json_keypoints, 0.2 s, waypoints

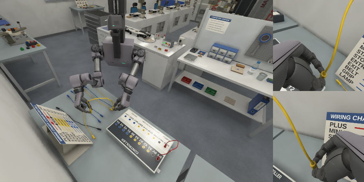R 701 -82 254, 15 69 -71, 93 -35 -14, 0, tips 13 36 124, 22 59 126, 5 44 66, -12 42 59, -27 39 53. L 661 82 255, 15 -69 -71, -93 -35 14, 1, tips 13 -35 124, 21 -58 125, 5 -44 67, -12 -41 59, -28 -40 53. Base. Camera 1192 232 936, -73 -1 -68, -8 100 6
{"right": {"points": [682.6, -164.6, 339.0, 691.4, -78.1, 255.6, 710.3, -85.2, 252.7], "thumb": [12.7, 36.0, 124.4], "index": [21.5, 59.2, 125.5], "middle": [5.0, 43.7, 66.2], "ring": [-11.6, 42.0, 59.0], "little": [-27.5, 39.1, 53.4]}, "left": {"points": [642.2, 164.3, 340.2, 650.9, 77.9, 256.7, 670.5, 85.4, 253.7], "thumb": [12.8, -34.7, 124.4], "index": [21.4, -57.8, 125.1], "middle": [5.0, -43.9, 66.6], "ring": [-11.6, -41.4, 59.4], "little": [-27.6, -39.6, 53.4]}, "base": [0.0, 0.0, 0.000]}

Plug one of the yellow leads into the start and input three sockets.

{"right": {"points": [681.4, -165.3, 338.1, 690.6, -78.8, 254.8, 709.1, -85.8, 252.0], "thumb": [14.3, 40.4, 122.9], "index": [21.5, 54.7, 124.2], "middle": [5.0, 43.7, 66.3], "ring": [-11.6, 41.9, 59.0], "little": [-27.7, 39.0, 53.4]}, "left": {"points": [641.7, 163.9, 339.6, 650.9, 77.9, 255.8, 669.4, 85.0, 253.0], "thumb": [13.8, -41.7, 122.4], "index": [20.4, -51.8, 123.1], "middle": [5.0, -43.9, 65.8], "ring": [-11.6, -41.4, 58.4], "little": [-27.6, -39.6, 53.5]}, "base": [23.3, 6.3, 0.115]}
